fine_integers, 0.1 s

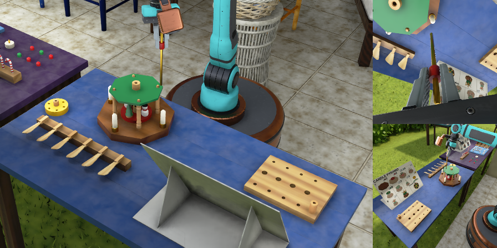R 707 109 361, 17 18 -97, -69 72 1, 17. Camera 1942 957 1230, -67 -40 -62, -54 84 5
70672,10891,36074,-10864,26973,1495,1670

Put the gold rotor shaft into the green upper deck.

70105,3068,35561,-10867,27028,1389,0
